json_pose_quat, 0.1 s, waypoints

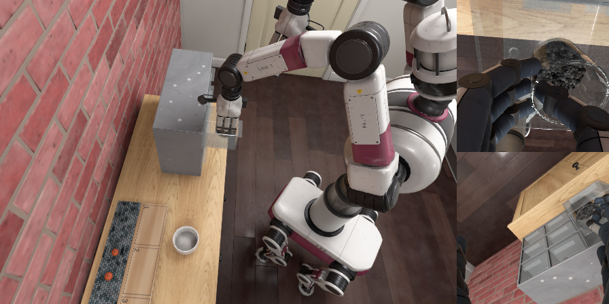R 458 48 501, 0 0 -100, 0 100 0, 126, tips 0 -75 145, 23 74 147, 0 74 147, -23 74 147. L 520 218 283, -1 0 -100, 54 -84 -1, 0, tips 0 9 144, 23 -2 145, 0 -7 147, -23 -2 145. Camera 217 742 1040, 26 -49 -84, -80 -59 9
{"right": {"position": [0.458, 0.048, 0.501], "rotation": [0.000, 0.000, -1.000, 0.000], "gripper": 0.126, "thumb": [0.000, -0.075, 0.145], "index": [0.023, 0.074, 0.147], "middle": [0.000, 0.074, 0.147], "ring": [-0.023, 0.074, 0.147]}, "left": {"position": [0.520, 0.218, 0.283], "rotation": [0.003, -0.960, -0.281, 0.003], "gripper": 0.000, "thumb": [0.000, 0.009, 0.144], "index": [0.023, -0.002, 0.145], "middle": [0.000, -0.007, 0.147], "ring": [-0.023, -0.002, 0.145]}}

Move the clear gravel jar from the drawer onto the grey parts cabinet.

{"left": {"position": [0.524, 0.226, 0.310], "rotation": [0.005, -0.962, -0.274, 0.002], "thumb": [0.000, -0.020, 0.126], "index": [0.023, 0.010, 0.138], "middle": [0.000, 0.014, 0.137], "ring": [-0.023, 0.010, 0.138]}}
